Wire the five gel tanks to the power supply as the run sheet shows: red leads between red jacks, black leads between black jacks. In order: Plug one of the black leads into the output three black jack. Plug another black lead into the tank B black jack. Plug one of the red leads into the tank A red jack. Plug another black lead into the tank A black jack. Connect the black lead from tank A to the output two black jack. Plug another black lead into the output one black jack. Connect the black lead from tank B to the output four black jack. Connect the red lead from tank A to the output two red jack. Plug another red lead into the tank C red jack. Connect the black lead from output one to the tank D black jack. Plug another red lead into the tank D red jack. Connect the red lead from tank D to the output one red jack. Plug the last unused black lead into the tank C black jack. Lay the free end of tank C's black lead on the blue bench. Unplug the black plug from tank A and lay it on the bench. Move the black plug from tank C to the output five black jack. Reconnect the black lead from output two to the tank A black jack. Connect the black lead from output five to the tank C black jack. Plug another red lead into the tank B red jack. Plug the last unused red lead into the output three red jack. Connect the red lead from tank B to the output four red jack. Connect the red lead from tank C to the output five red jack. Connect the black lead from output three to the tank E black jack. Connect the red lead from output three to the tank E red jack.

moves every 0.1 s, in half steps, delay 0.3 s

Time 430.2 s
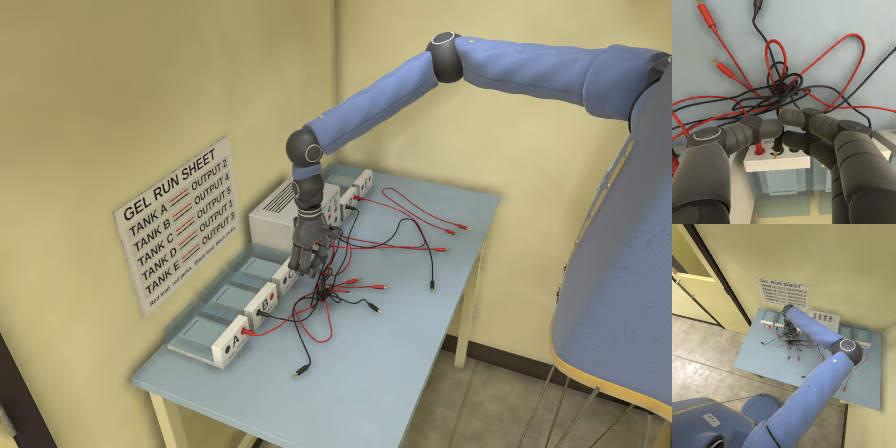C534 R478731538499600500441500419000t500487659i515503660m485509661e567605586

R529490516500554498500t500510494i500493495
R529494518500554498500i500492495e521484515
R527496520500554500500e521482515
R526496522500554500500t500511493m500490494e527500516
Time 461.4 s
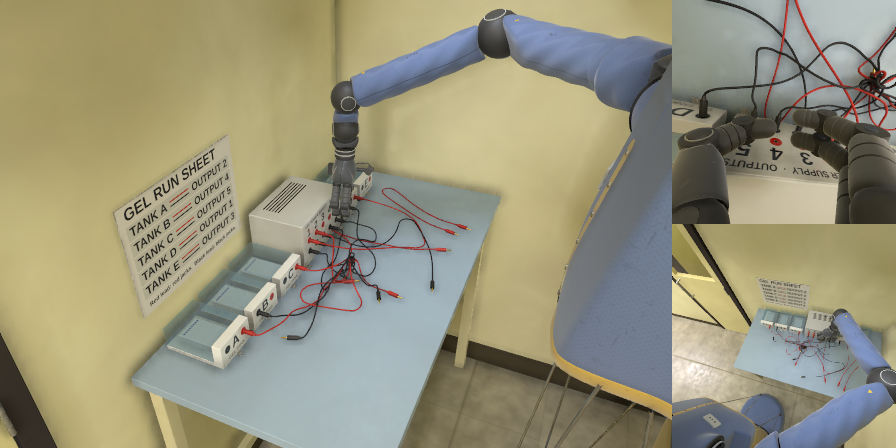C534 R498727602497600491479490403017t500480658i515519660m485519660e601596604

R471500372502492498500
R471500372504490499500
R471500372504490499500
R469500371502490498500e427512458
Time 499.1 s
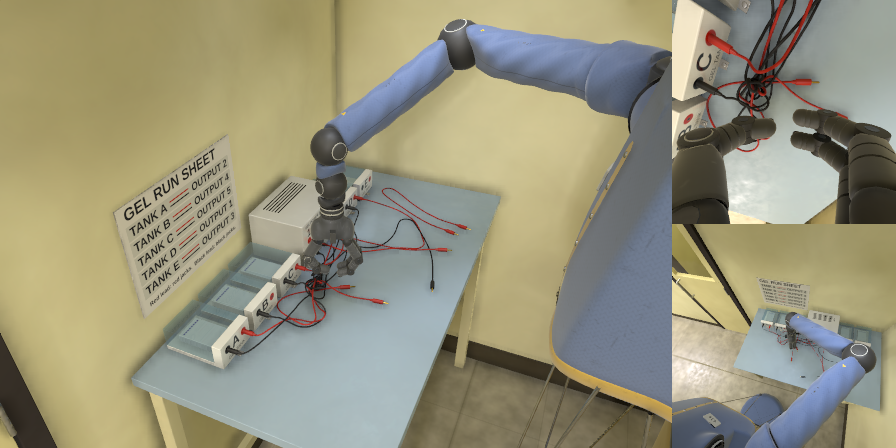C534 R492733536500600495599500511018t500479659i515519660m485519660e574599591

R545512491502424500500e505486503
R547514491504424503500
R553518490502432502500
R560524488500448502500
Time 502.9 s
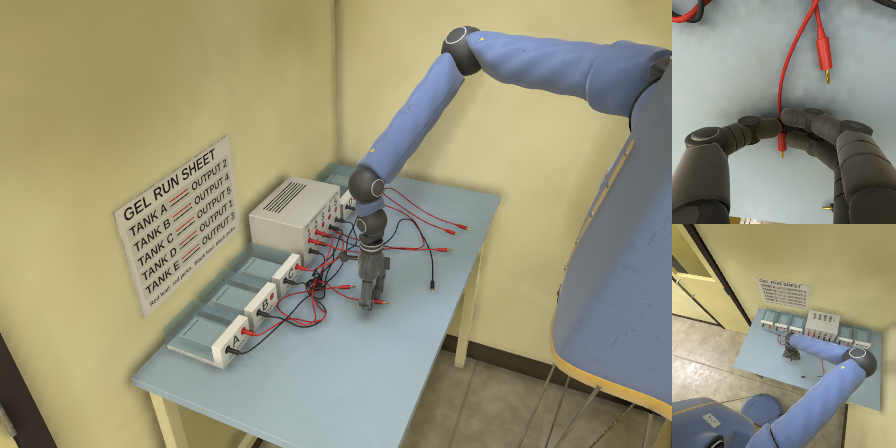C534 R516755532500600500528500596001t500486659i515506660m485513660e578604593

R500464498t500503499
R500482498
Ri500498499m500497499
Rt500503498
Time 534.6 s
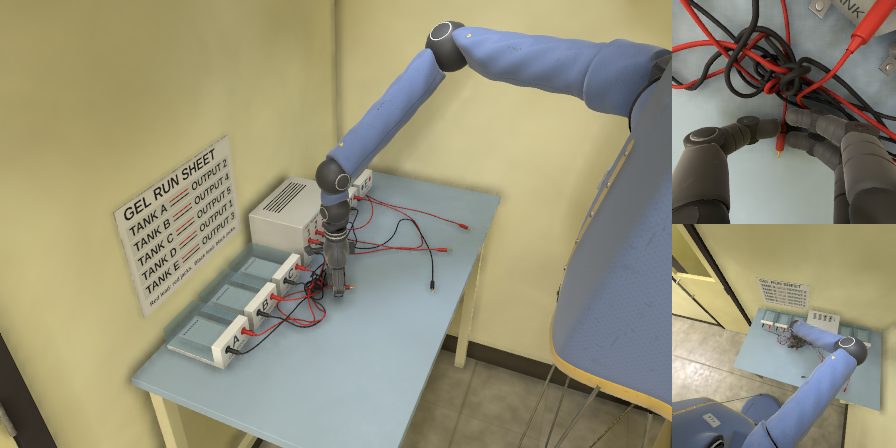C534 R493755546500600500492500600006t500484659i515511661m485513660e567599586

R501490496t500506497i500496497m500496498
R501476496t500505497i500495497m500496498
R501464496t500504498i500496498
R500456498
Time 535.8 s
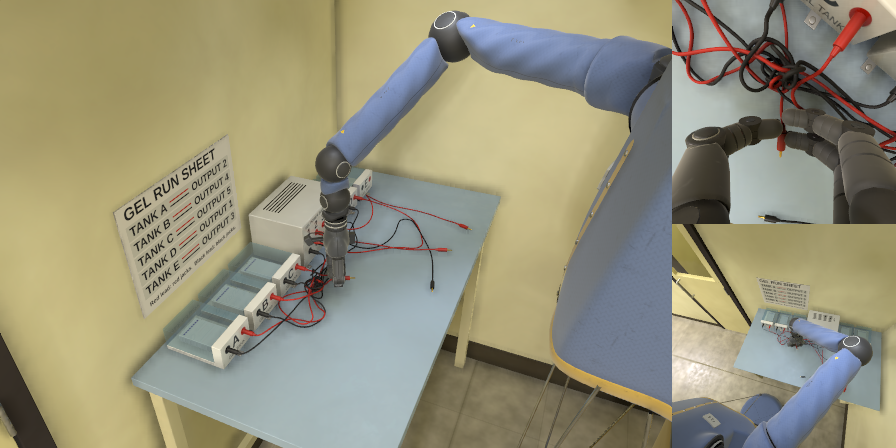C534 R493747546500600500492500600000t500487658i515507659m485512659e568593588

R567488503
R571488502t500505497
R571490502
R571492504e557504530
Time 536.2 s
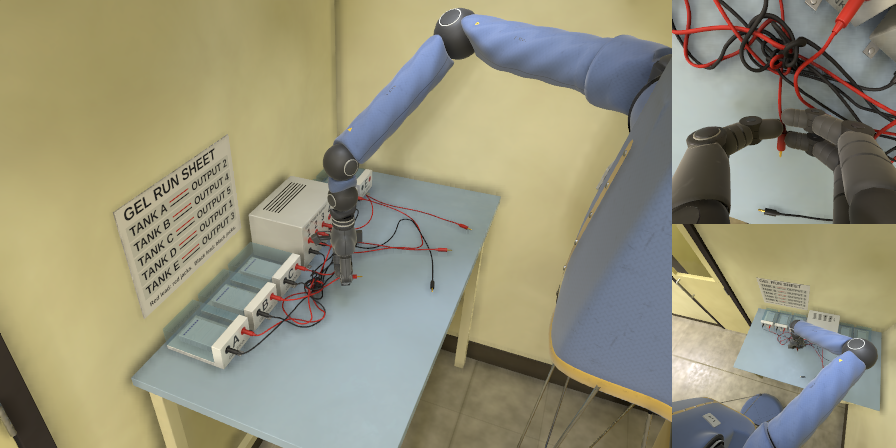C534 R500746547500600500492500600000t500487658i515506659m485512660e574592591

R570492506e572522535
R570494508e573522533
R570496508e560510525
R568494508e555496521
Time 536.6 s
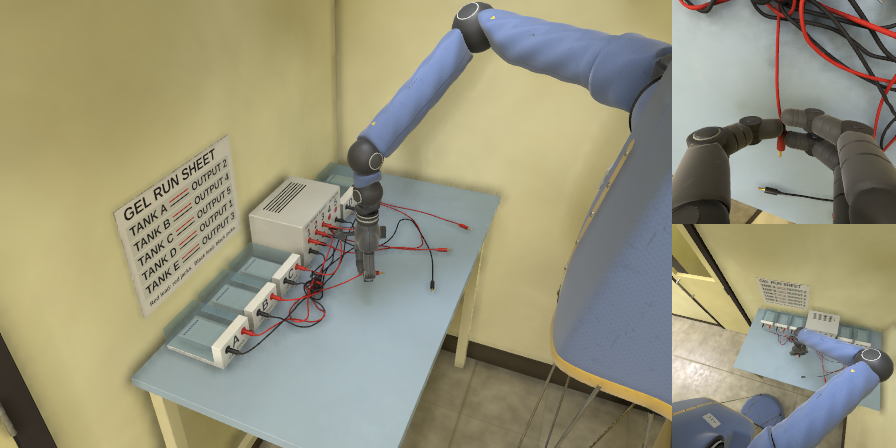C534 R516744548500600500492500600000t500487658i515506659m485512660e586591598

R568492506e559494522
R562494505
R550496504
R532496503
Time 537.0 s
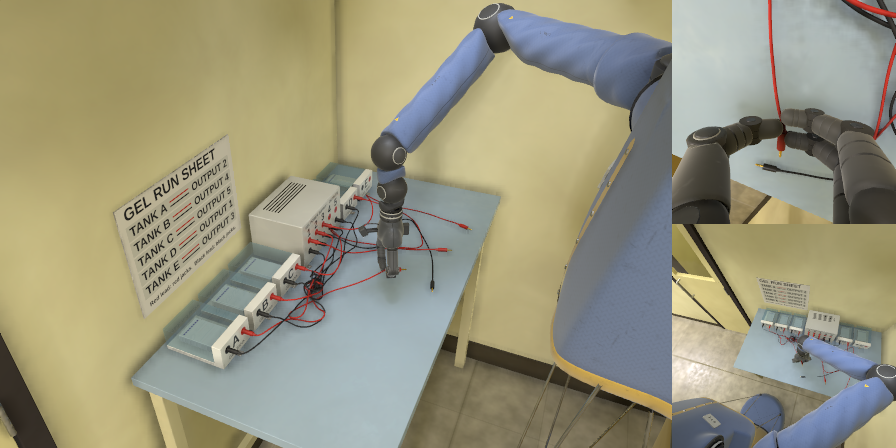C534 R531743551500600500492500600000t500487658i515505659m485512660e600592604

R514496501
hold
hold
hold
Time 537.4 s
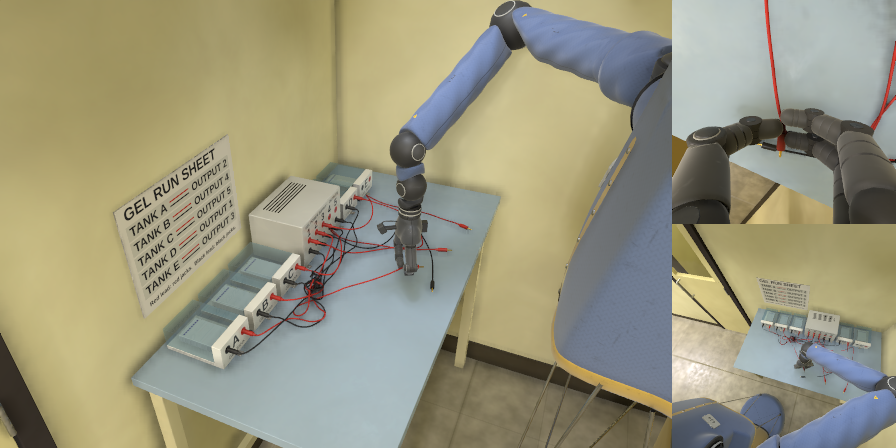C534 R542742552500600500492500600000t500487658i515505659m485512660e610592607

R507498497
R511496498
R511496498
R510496500e525516507
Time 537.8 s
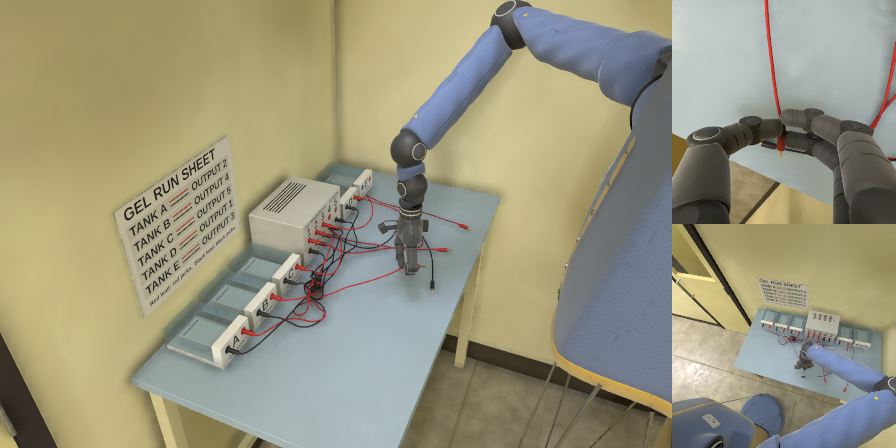C534 R542742552500600500492500600000t500487658i515505659m485512660e610592607

R510498500e531524508
R513498498e529520508
R511496498
R511496498
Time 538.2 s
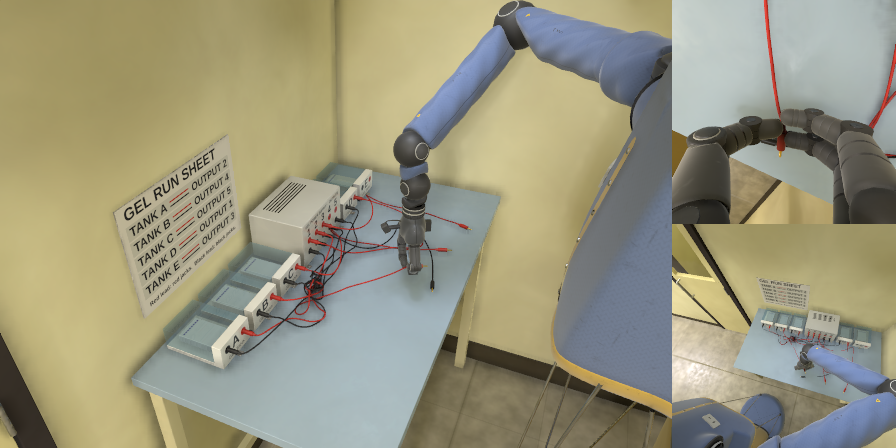C534 R545742552500600500492500600000t500487658i515505659m485512660e613593608

R511496498
R511496498
R511496498
R510496500
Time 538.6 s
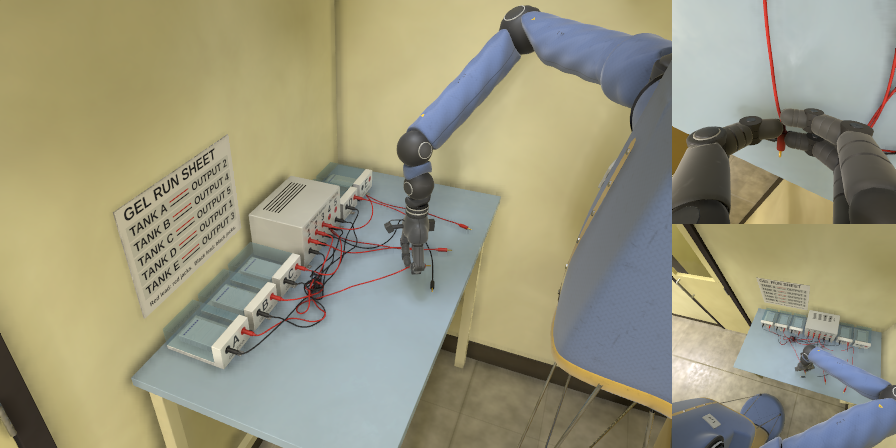C534 R547742553500600500492500600000t500487658i515505659m485512660e617595609

R510496500
R511496498
R511496498
R513498498
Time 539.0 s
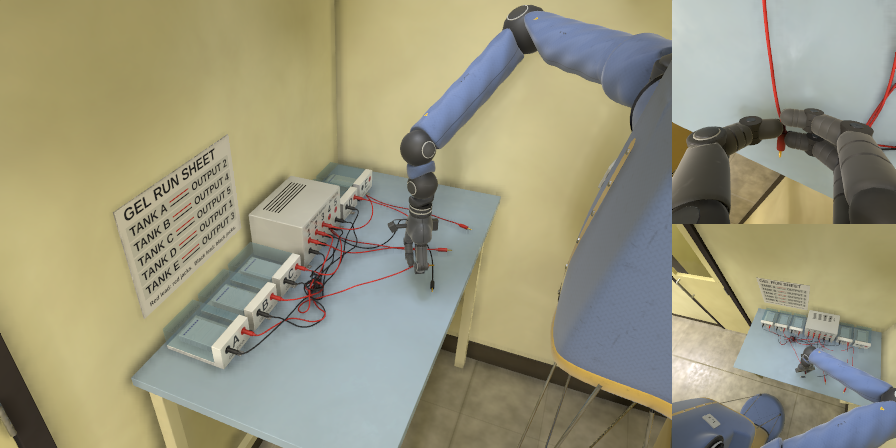C534 R549742553500600500492500600000t500487658i515505659m485512660e619595609

R513498498
R511496498
R511496498
R511496498
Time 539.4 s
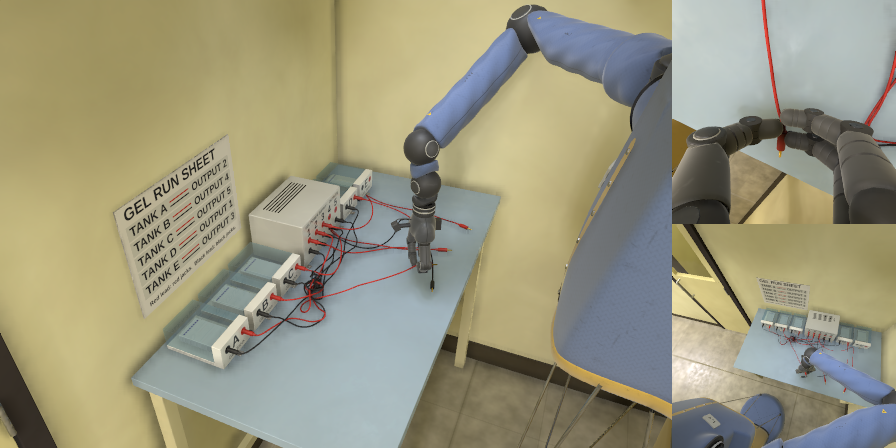C534 R552742553500600500492500600000t500487658i515505659m485512660e622595610

hold
hold
hold
R481488504
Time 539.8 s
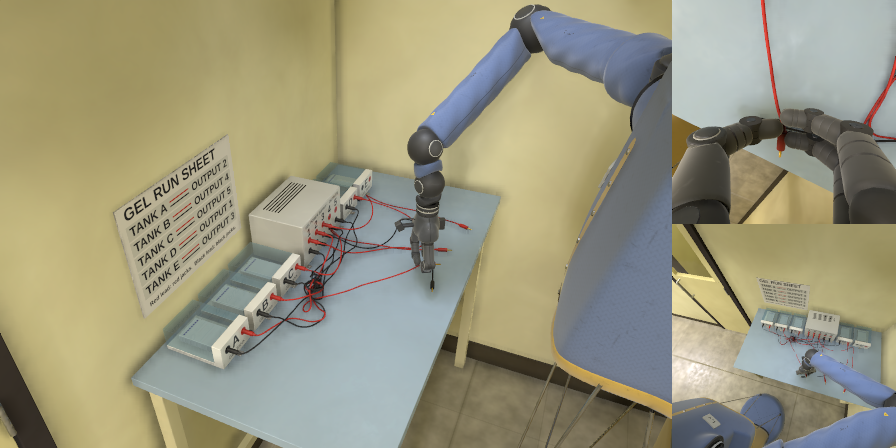C534 R554742554500600500492500600000t500487658i515505659m485512660e624595610

R463476513500506500500
R452472517502532498500
R447472518502558498500
R452472515502570498500e475494495
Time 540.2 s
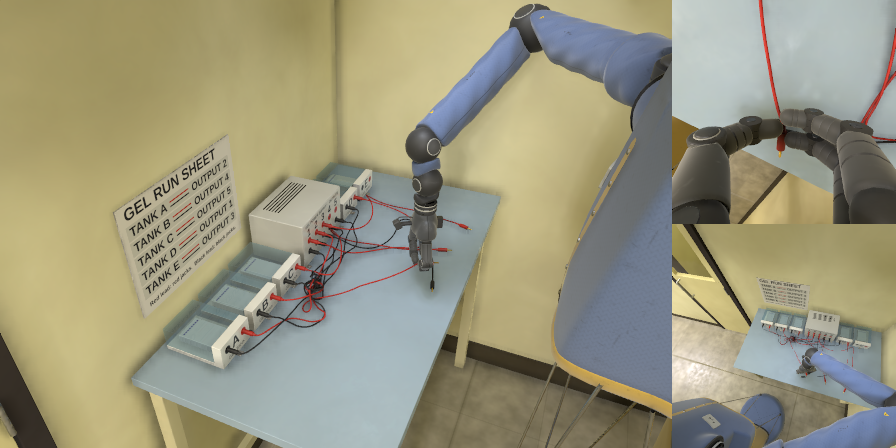C534 R551740555500600500493500600000t500487658i515505658m485512660e623595610

R461476512502572498500e476492495
R463478511502574498500
R467480514503574496500
R471482514503572496500
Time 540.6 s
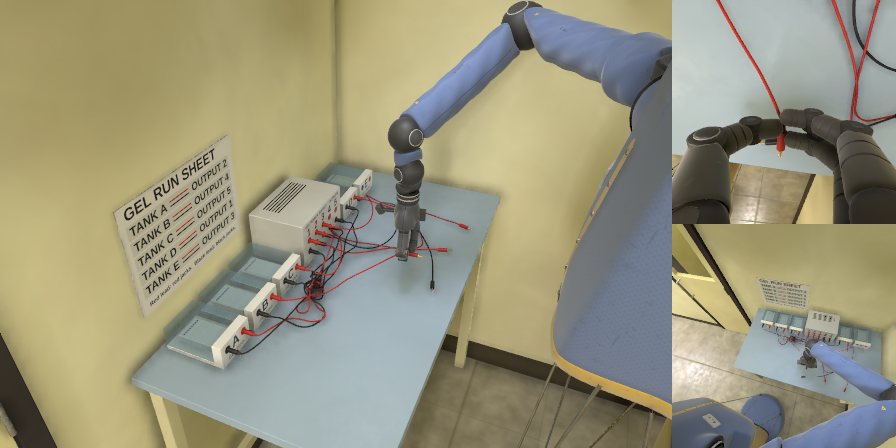C534 R540735559501600501536499593000t500487658i515505658m485512660e618593609

R471482514502574498500
R474486517500574498500e494506499
R476488518500574498500
R476486519501574496500
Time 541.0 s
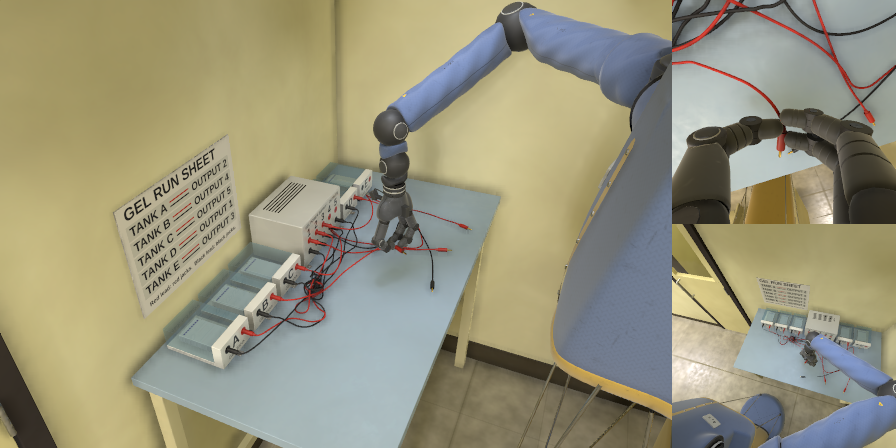C534 R533731563504600500581497558000t500487658i515504658m485512660e613593608

R478486520499574496500
R479492522498574498500
R483492523500574498500e510510500
R483490525500574500500e508506502
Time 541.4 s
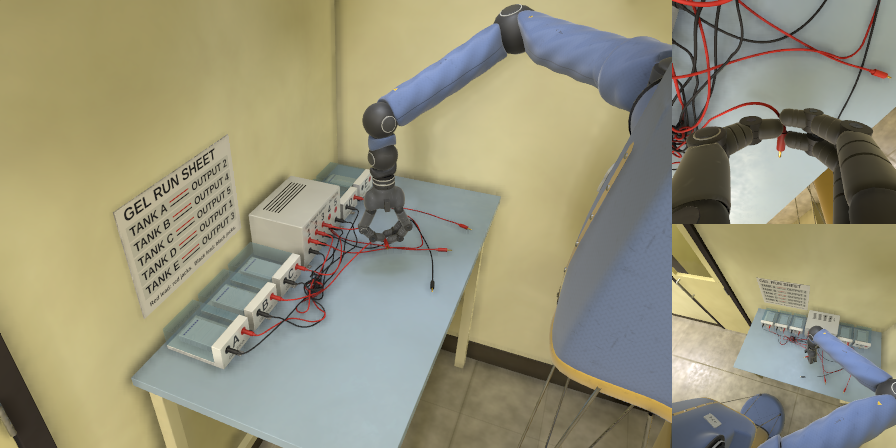C534 R527728567506600497600495505000t500487658i515504658m485512660e612595608

R483494525498574500500
R484496527498574500500
R486492530498574500500
R486494530498574500500
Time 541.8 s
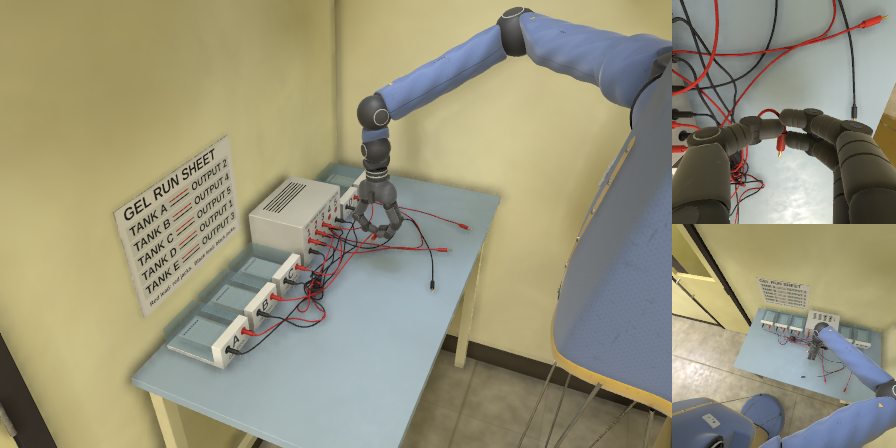C534 R523727573504600493586493449000t500487658i515504658m485512659e614596608

R486494530498574500500
R483494531498574502500e516510503
R483494533500574502500
R480494537500574502500
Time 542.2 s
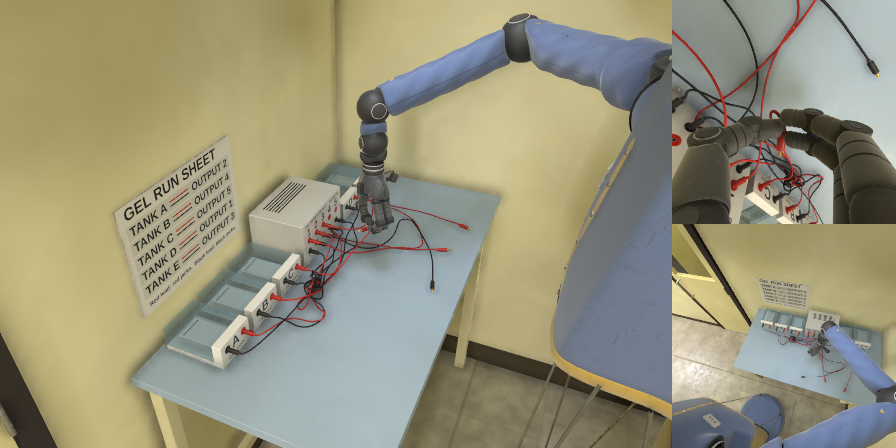C534 R519727580500599490544491411000t500487658i515504658m485512659e618601609

R475500540498572502500
R466508548500560502500
R457518550500544502500
R455528542500524502500
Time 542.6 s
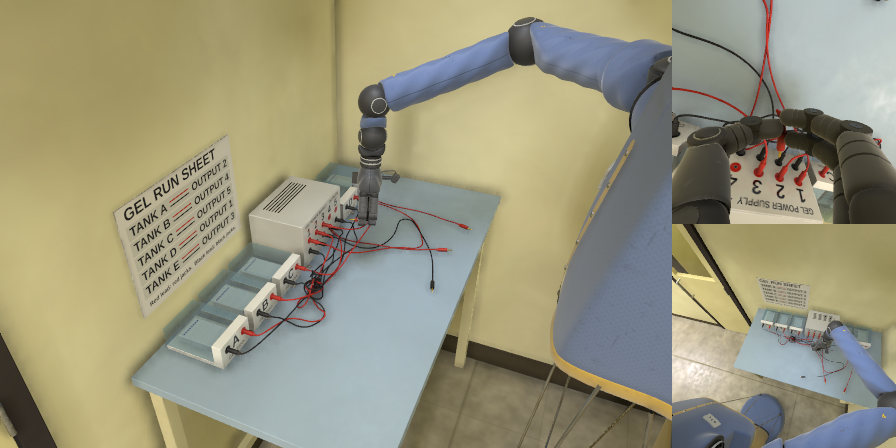C534 R515726589493599490488490401000t500487658i515504658m485512659e622603609

R459534532e456518487
R467530520
R480522510
R491512502
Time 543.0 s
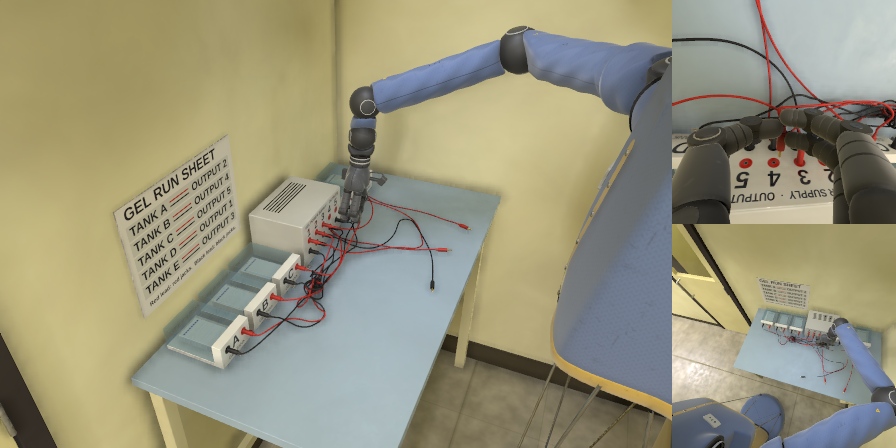C534 R505732599491599491461488409000t500487658i515504658m485512659e617608608

hold
hold
R501496496502500500500
hold
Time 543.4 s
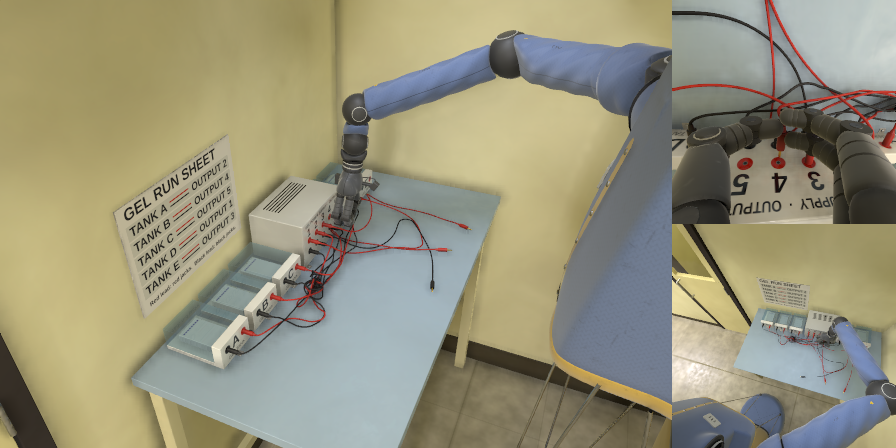C534 R501737602490599491462488408000t500487658i515504658m485512659e611610606

hold
hold
R500496498
R498496502502498500500
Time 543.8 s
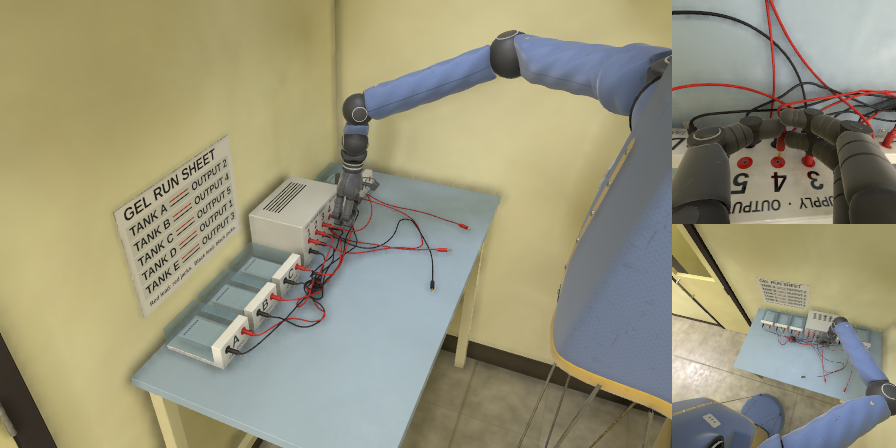C534 R501737602490599492462489408000t500487658i515504658m485512659e611610606

R493496503502496500500
R491496502
R491496502
R489496502
R489496502
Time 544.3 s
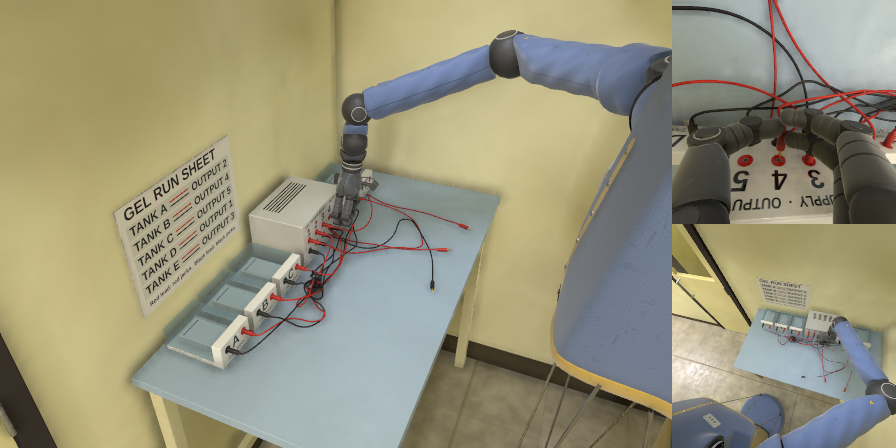C534 R500737603490599493463489408000t500487658i515504658m485512659e610610606

R491496502
R491496504
R489496504
R487496503
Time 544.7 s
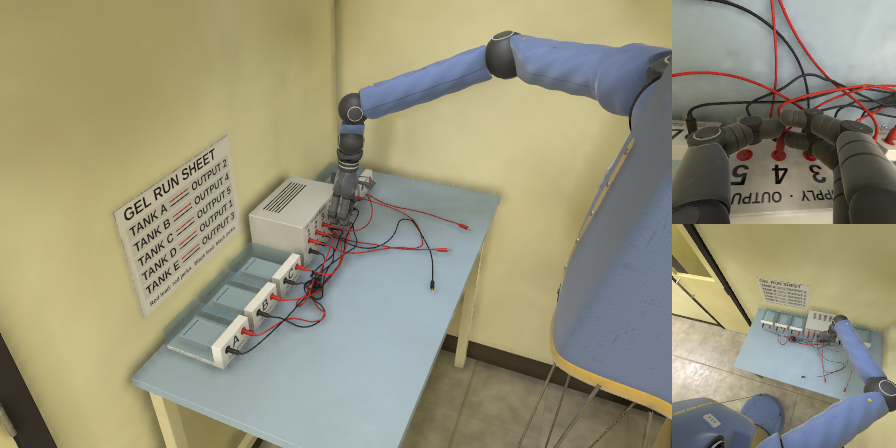C534 R498737604490599493463489408000t500487658i515504658m485511659e608610605

R487496503
R485496505
R483496505
R483496505
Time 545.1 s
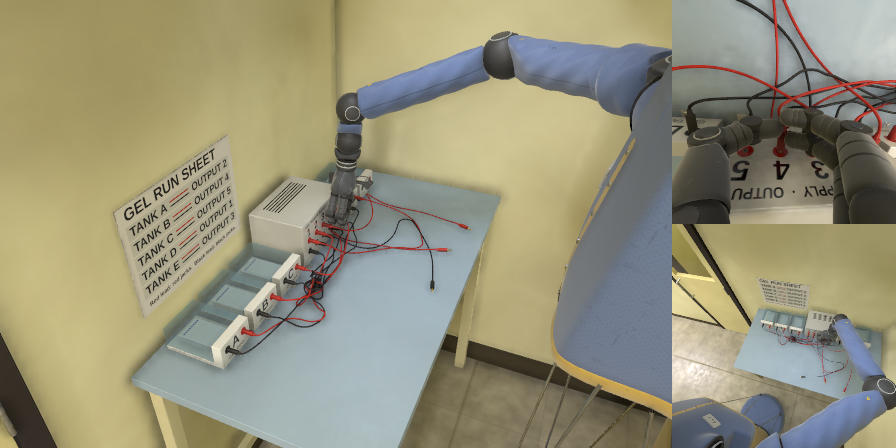C534 R497737605490599493463489408000t500487658i515504658m485512659e606611605

R490496500
R496494499500500502500
R500494498
R503494496
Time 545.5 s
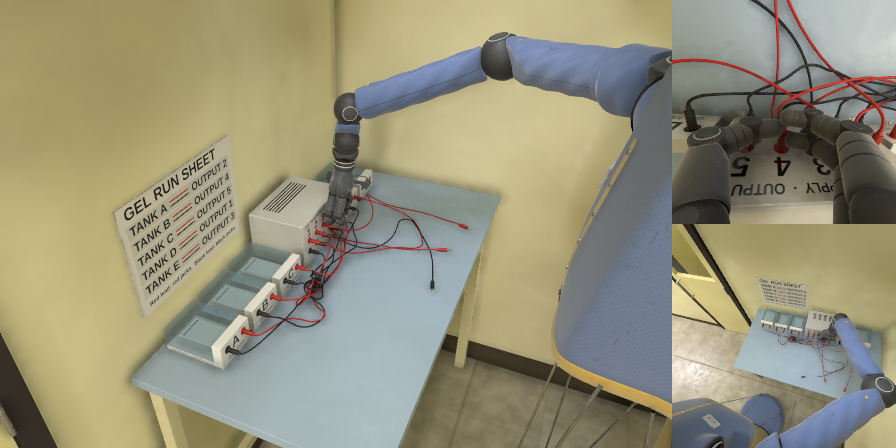C534 R495737605490599493463490407000t500488658i515504658m485512659e605611604

hold
hold
Ri500499500
Rt500500499i500505501m500500499
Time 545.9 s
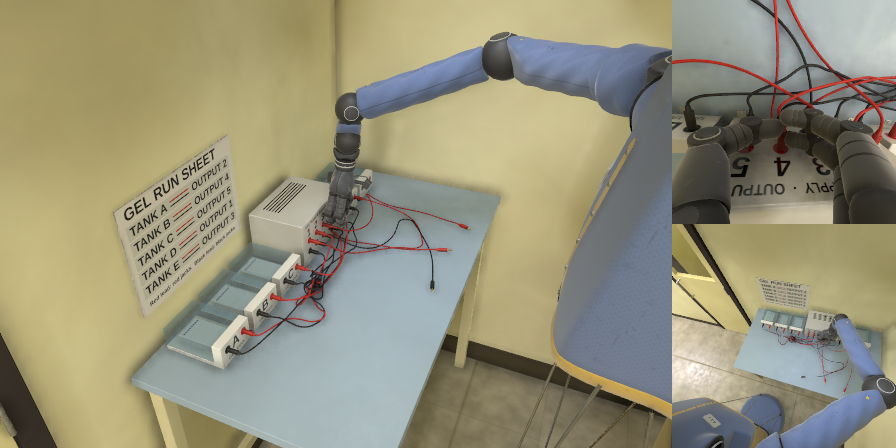C534 R495737605489599492464489407000t500487658i515504658m485512659e606611605

Rt500494500i500512501m500505500
Rt500492501i500514501m500507500
Rt500493501m500506501
R501498496t500497500
hold
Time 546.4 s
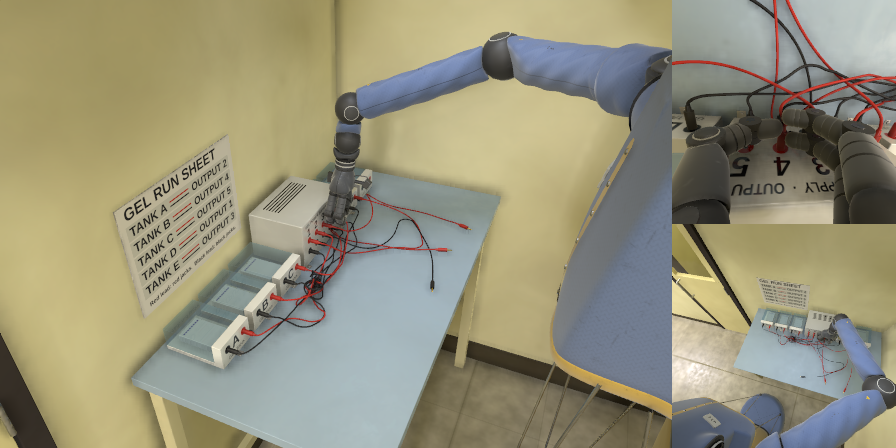C534 R495737605489599492464489408003t500486658i515509659m485513659e606611605

hold
R505486497
R509464496
R522452492500490500500
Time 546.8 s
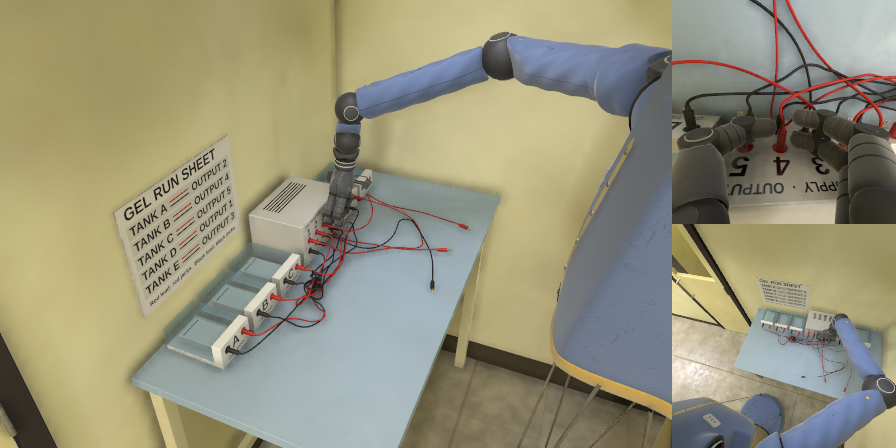C534 R495737605489599492464489408017t500480659i515519660m485519660e606611604

R546454487502468500500
R560468484502446498500
R562488484501432496500e523476507
R556502485501428496500e509480504
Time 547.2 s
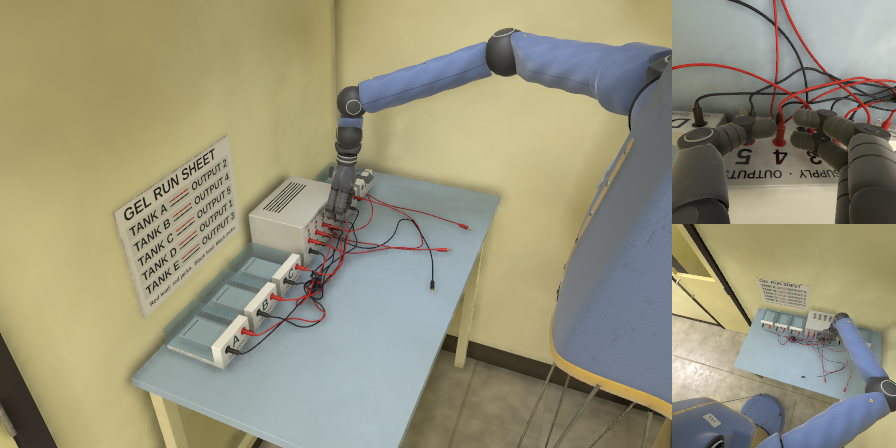C534 R498731605490599492467489406017t500480658i515519660m485519660e610608606

R550508486502426498500e507484504
R546508487502424498500
R544506486502426498500
R541506488502426498500
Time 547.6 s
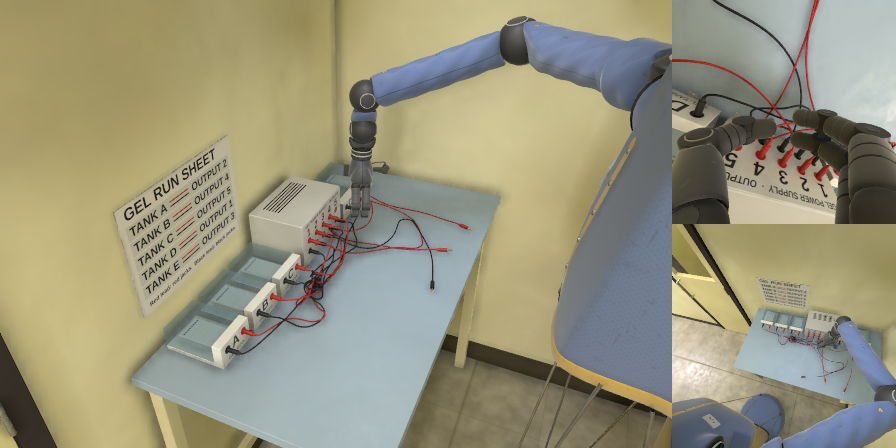C534 R511728602495599490514491401017t500480658i515519660m485519660e617602608

R541506488502426500500
R541506488502426500500e502486502
R541506488504424501500e502482502
R537504487504424501500e508486502
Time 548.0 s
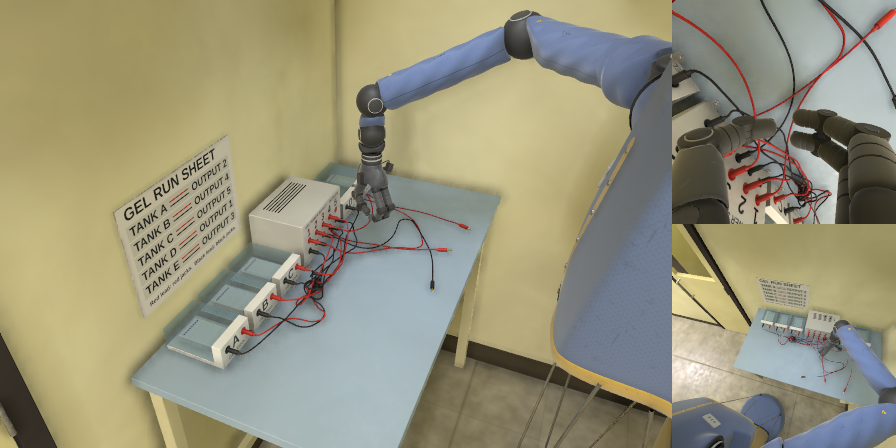C534 R521730599501600491566493425017t500480658i515519660m485519660e619598609

R539506488502426500500e512492502
R539506488502426502500e518490504
R541506488502426502500e520490504
R541506488502426502500e524488503
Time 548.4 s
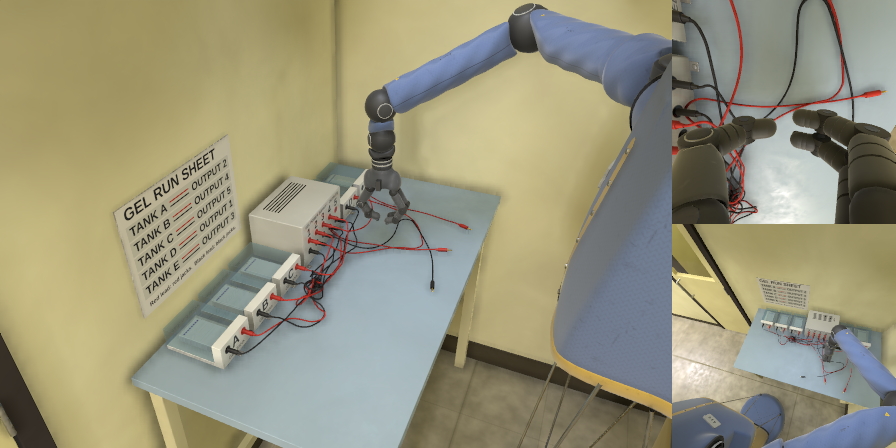C534 R530732597504600495596495474017t500480658i515519660m485519660e622594610

R541506488500426502500
R542508486500426502500
R543506488499424504500
R548508487499424504500
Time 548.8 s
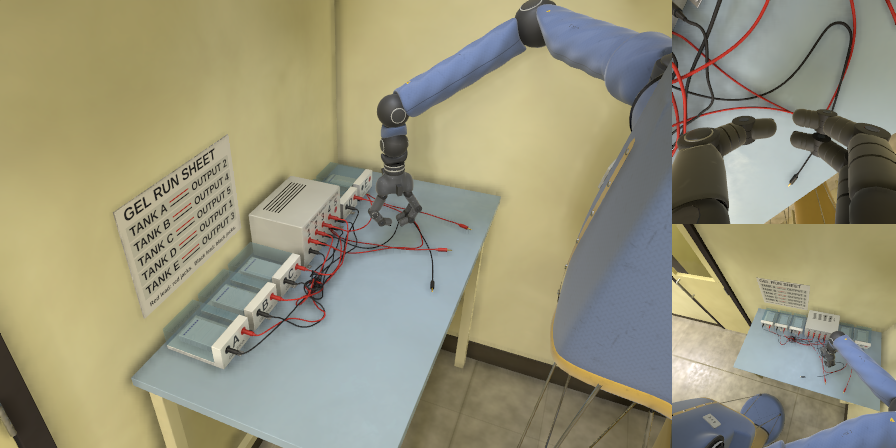C534 R539734596504600499595496531017t500480658i515519660m485519660e627591611

R550508486499426504500
R556510485500426502500
R560510486498426502500
R565514483498438502500
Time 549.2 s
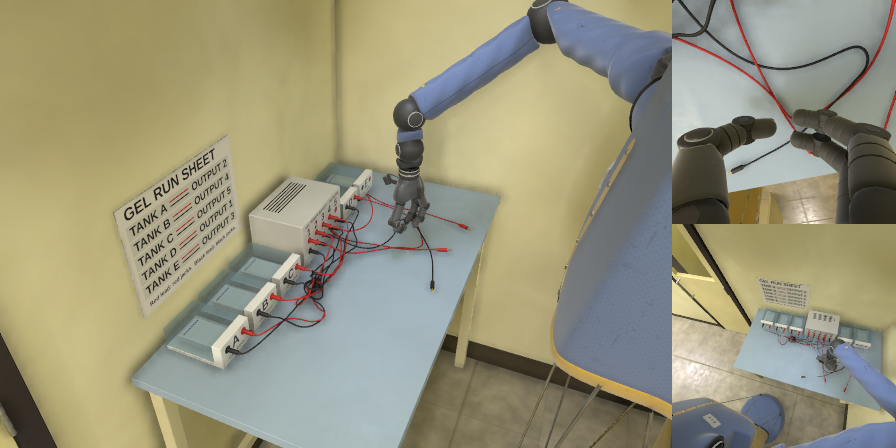C534 R548737593502600501562498579017t500480658i515519660m485519660e635590612

R567516483500462502500e569522500
R556522485500482500500
R530530492498494500500
R505528497
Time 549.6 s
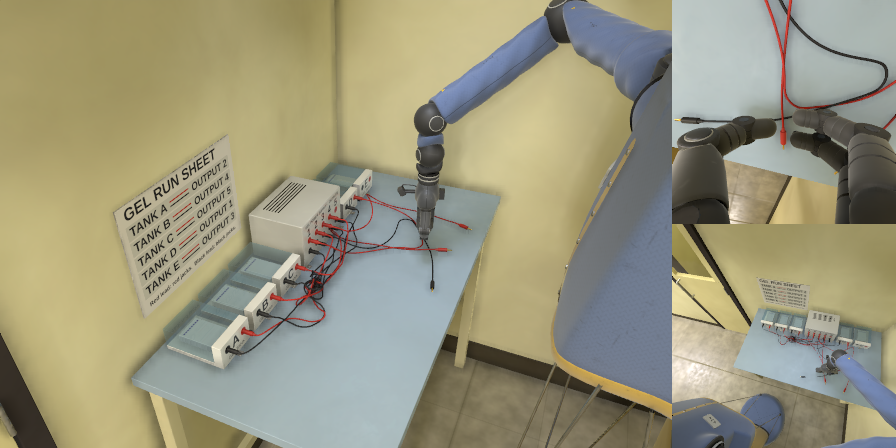C534 R561740591500600500512500599017t500480658i515519660m485519660e647590613

R498514498500500500500
hold
hold
hold
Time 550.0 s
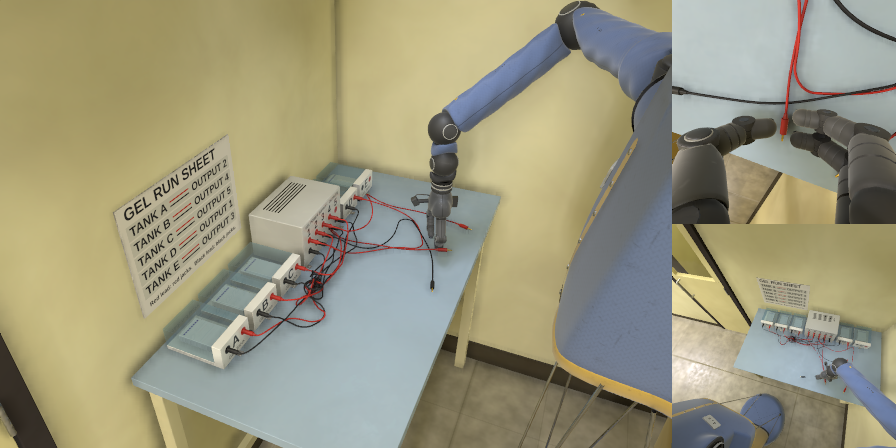C534 R569746589500600499504500600017t500480658i515519660m485519660e652595612

hold
hold
R498516498500502500500
R500536498500504500500
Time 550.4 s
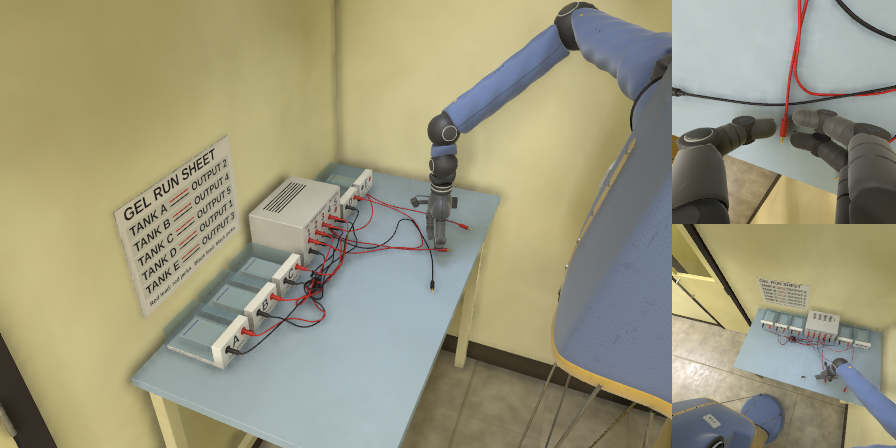C534 R569747589500600500504500600017t500480658i515519660m485519660e653595612

R502538498
R502526500502502500500
R503512496
hold
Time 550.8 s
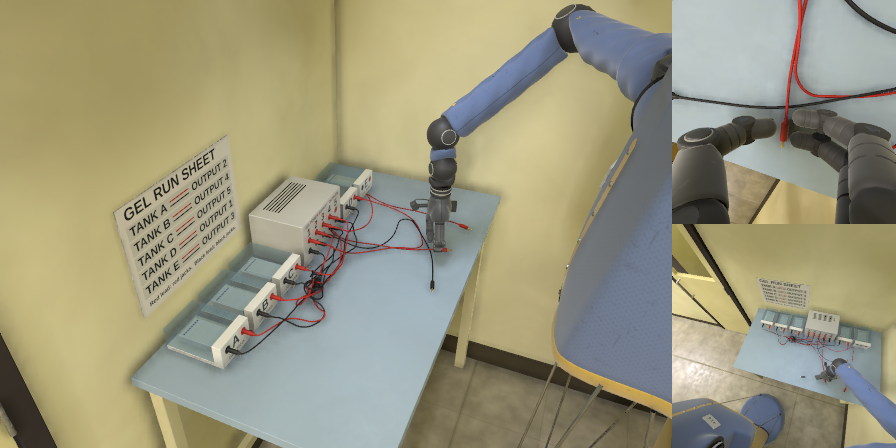C534 R569751589500600499505501600017t500480658i515519660m485519660e651597612

hold
hold
hold
Rt500507500i500496500m500495500
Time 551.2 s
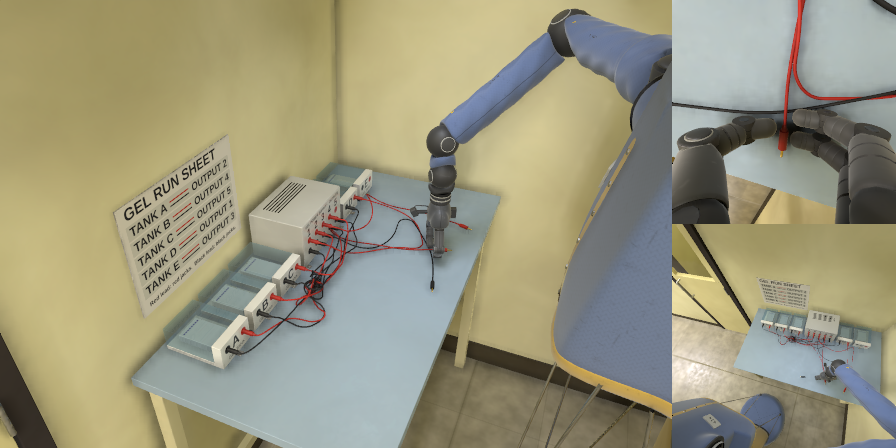C534 R569755589500600500506500600017t500480658i515519660m485519660e649599612

hold
Ri500495500m500495500
Rt500504500i500495500m500495500
Ri500495500m500495500
Rt500503500i500495500m500495500
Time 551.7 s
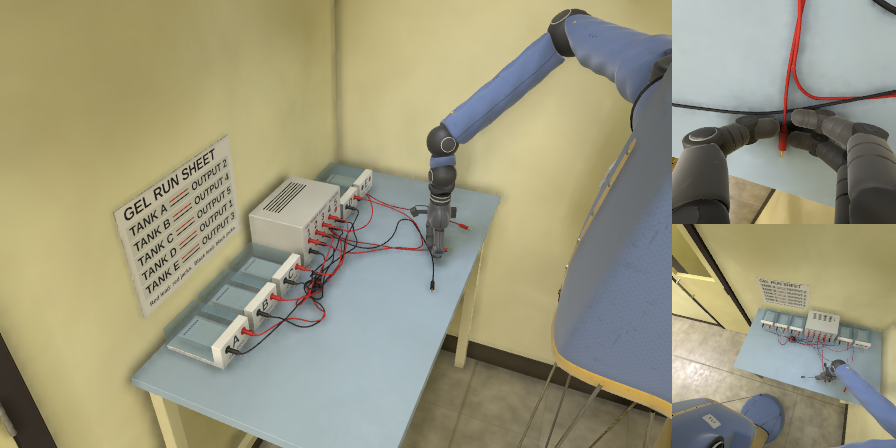C534 R569755589500600500506500600009t500485659i515517660m485516660e649599612

R500498498t500498499i500495500m500500499
Rt500498499i500495500
Ri500495500
Ri500495500
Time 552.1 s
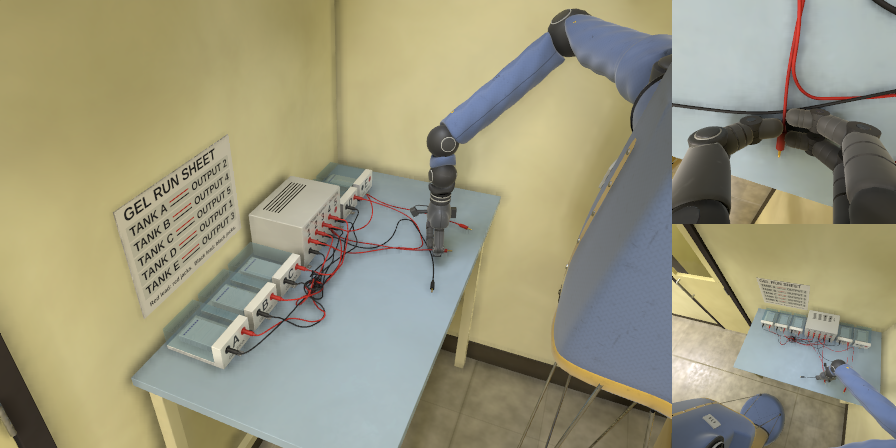C534 R569755589500600500506500600002t500487659i515511660m485512661e649599612

Rt500501500i500500499
Rt500503499i500499499m500498499
R500488498t500504499m500497499
R500474498
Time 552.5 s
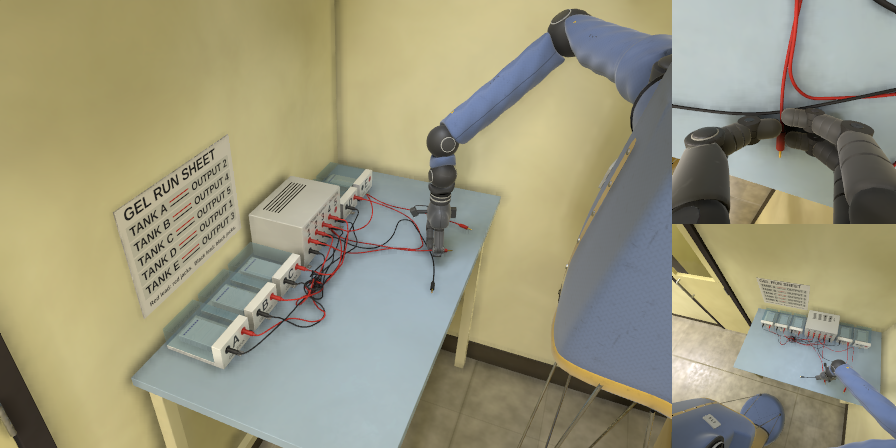C534 R569755589500600500506500600001t500485658i515505660m485512660e649599612

R501462496
R503456496t500503498i500498499e514480501
R502466498m500497499
R498482498
